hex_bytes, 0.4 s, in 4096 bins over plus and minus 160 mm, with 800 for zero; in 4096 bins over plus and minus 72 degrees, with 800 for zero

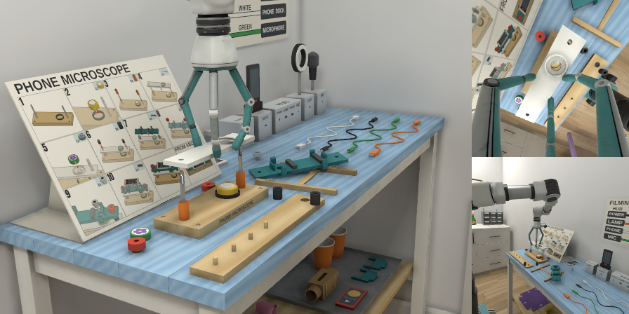R -41 284 1044, 0 100 0, 85 0 -53, 61, tips 0 -42 199, 30 18 199, -29 18 198. Base. Camera 412, -1 28 96, 100 3 0

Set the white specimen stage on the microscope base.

7FF80683D800800800BCA800800800800800800800800800800800800
